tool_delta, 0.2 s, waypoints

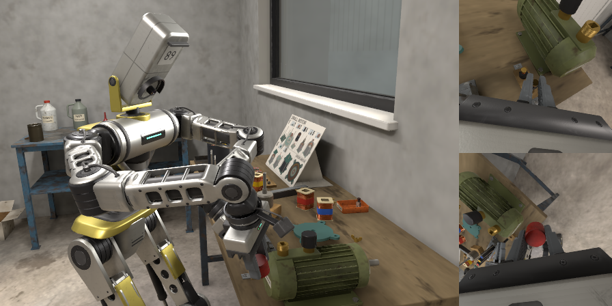R 46 404 701, 21 93 29, -42 35 -83, 35. L 58 499 958, 69 64 -33, -43 0 -90, 11. Base. Camera 584, -1 24 97, 100 3 0

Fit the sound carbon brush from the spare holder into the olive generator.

R500500500500500500466 L540503473500500500489 B500500500
